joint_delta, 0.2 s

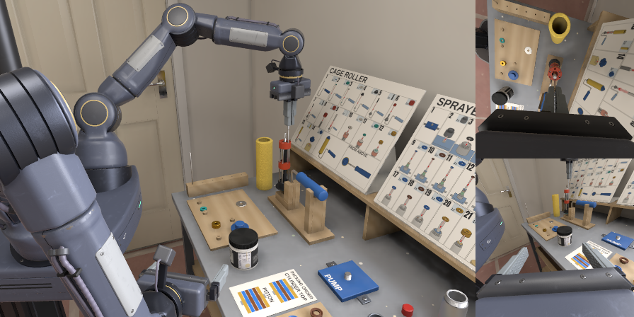R joints 44 43 -4 116 53 69 12, 348 -215 954, 25 93 -26, 97 -26 0, 110. L joints 10 44 20 61 -35 81 -50, 595 262 1084, 0 1 -100, 88 48 0, 2. Torso joints 590. Base. Camera 441 -776 1424, 0 92 -40, 100 -1 -3

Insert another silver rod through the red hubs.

L523523507538481444515498 B500500500
